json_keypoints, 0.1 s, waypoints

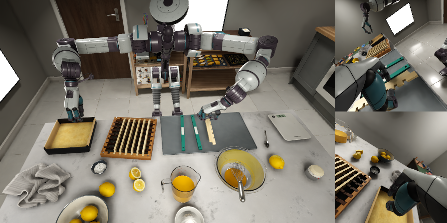R 649 -539 179, 0 -1 -100, 99 -14 0, 15, tips 21 40 153, 30 75 154, 6 76 155. L 639 194 60, 0 -2 -100, 3 100 -2, 13, tips 24 -35 133, 26 -80 135, 8 -55 79. Base. Camera 1414 -140 913, -71 8 -70, 10 99 0
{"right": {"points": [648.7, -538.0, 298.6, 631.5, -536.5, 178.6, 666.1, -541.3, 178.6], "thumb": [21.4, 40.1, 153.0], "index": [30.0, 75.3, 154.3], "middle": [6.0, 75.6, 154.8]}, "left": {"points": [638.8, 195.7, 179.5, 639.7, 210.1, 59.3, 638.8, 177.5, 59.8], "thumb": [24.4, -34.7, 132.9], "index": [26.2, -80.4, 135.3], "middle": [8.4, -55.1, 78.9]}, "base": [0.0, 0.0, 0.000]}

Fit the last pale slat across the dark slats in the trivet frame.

{"right": {"points": [648.6, -537.6, 298.4, 632.0, -536.2, 178.4, 665.4, -540.9, 178.5], "thumb": [21.2, 40.1, 152.9], "index": [30.0, 75.2, 155.3], "middle": [6.0, 74.7, 153.9]}, "left": {"points": [645.3, 196.5, 231.4, 645.4, 191.4, 111.1, 644.9, 171.6, 113.6], "thumb": [24.9, -41.5, 130.3], "index": [27.2, -72.1, 131.2], "middle": [8.4, -56.2, 78.9]}, "base": [0.2, 0.4, 0.001]}
